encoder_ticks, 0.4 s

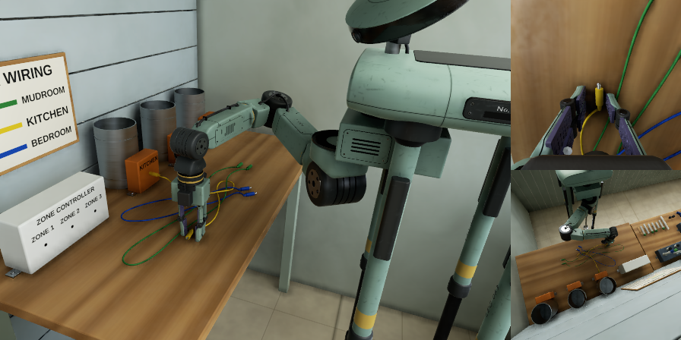R joints 54 101 -83 133 103 -88 -17, 564 82 858, 0 0 -100, 99 11 0, 32. Torso joints 619. Base. Camera 157 811 1432, 28 -86 -43, -94 -33 5
2662,3197,1105,3556,3218,1050,1854,32,619,0,0,2048

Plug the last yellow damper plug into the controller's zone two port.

2665,3194,1102,3546,3213,1047,1841,0,619,0,0,2048
